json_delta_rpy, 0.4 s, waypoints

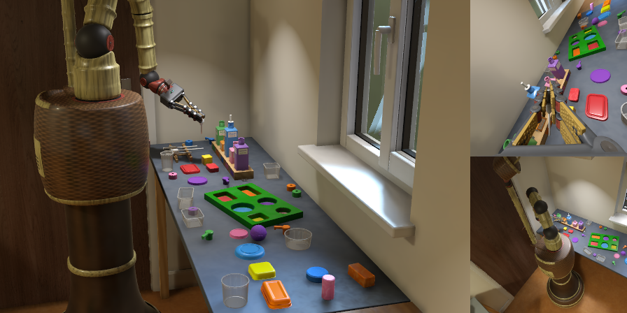R 453 176 986, 57 -68 -45, -81 -36 -47, 6. Camera -247 -2188 1633, 32 89 -32, 94 -34 0

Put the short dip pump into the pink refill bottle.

{"arm": {"position": {"x": 64.5, "y": -68.0, "z": 38.1}, "rotation": {"roll": -30.0, "pitch": 6.5, "yaw": 18.7}, "grip": 0.00}}
